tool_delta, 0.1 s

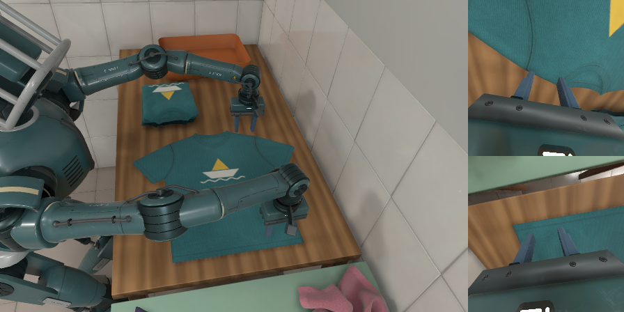R 171 812 540, 0 100 0, -97 0 -25, 46. L 90 818 966, -1 100 0, -99 -1 -14, 46. Base. Camera 869, 5 70 71, 100 -6 0

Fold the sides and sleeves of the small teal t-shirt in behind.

R501490508501500506500 L498494510500500494500
